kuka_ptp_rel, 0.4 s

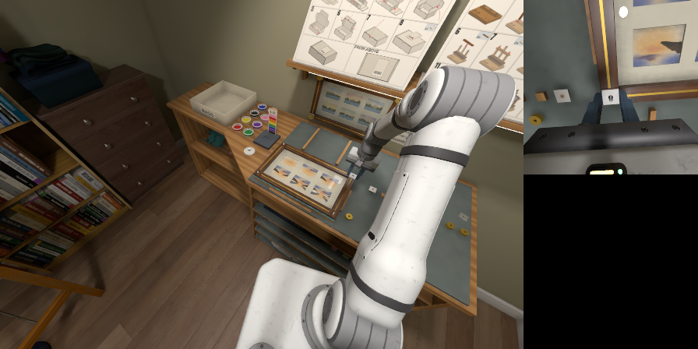R joints 5 38 101 0 40 12, 604 -53 879, 0 0 -100, 30 95 0, 28. Torso joints 501. Base. Camera -4 173 1526, 59 19 -78, 30 -95 0

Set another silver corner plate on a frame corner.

PTP_REL {A1 0.01, A2 -0.10, A3 -0.06, A4 -0.02, A5 0.25, A6 0.13}
GRIP(42.5)
